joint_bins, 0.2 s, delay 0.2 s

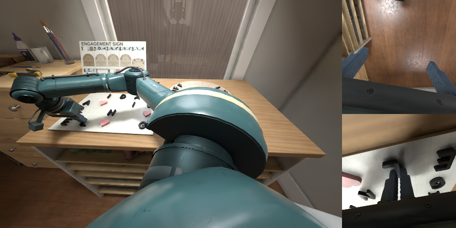R joints 85 41 -82 84 65 -105 113, 551 -312 846, 10 -38 -92, 97 26 -1, 6. L joints 154 34 -120 91 -40 101 -131, 378 175 1136, 0 0 -100, 0 100 0, 110. Torso joints 258. Base. Head -72 40. Camera 56 -81 1196, 24 -73 -64, -95 -31 0

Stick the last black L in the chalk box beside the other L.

131 129 130 128 130 122 127 0 128 128 128 128 128 128 128 255 128 128 128 128 128 128
